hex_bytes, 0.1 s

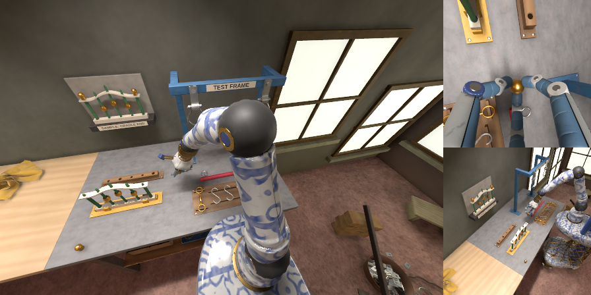R -202 599 433, -38 91 18, 40 -1 92, 18, tips 0 -17 146, 14 8 146, -15 8 146. Base. Camera 728, 1 71 70, 100 -2 0

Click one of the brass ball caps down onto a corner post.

8AC70C7D3800800800FAA800800800800800800800800800800800800
